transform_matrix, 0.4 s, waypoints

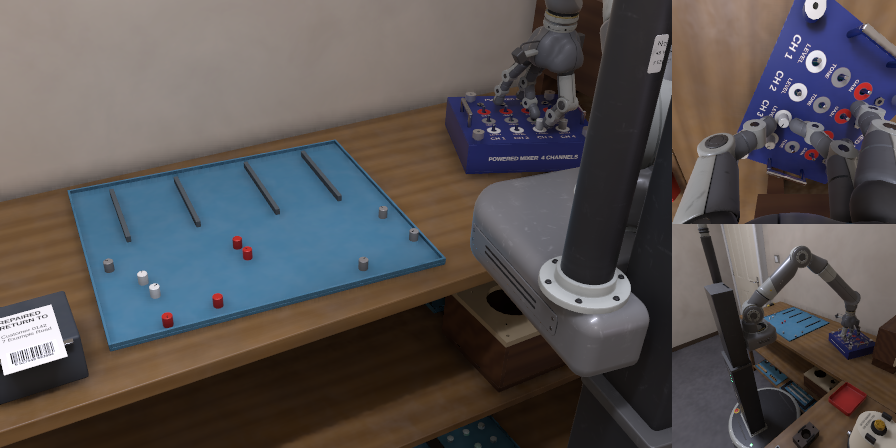R 612 -238 904, 4 1 -100, 98 17 5, 17, tips 0 -23 175, 30 95 175, 0 18 177, -30 95 176. Base. Camera -567 599 1549, 79 -28 -55, -33 -94 0
matrix: -0.170 0.984 0.045 0.612 0.985 0.170 0.010 -0.238 0.002 0.046 -0.999 0.904; gripper: 0.017; thumb: 0.000 -0.023 0.175; index: 0.030 0.095 0.175; middle: 0.000 0.018 0.177; ring: -0.030 0.095 0.176
base: 0.000 0.000 0.000

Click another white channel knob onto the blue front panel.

matrix: -0.171 0.984 0.043 0.611 0.985 0.170 0.010 -0.238 0.002 0.044 -0.999 0.914; gripper: 0.020; thumb: 0.000 -0.023 0.176; index: 0.030 0.120 0.161; middle: 0.000 0.021 0.178; ring: -0.030 0.120 0.161
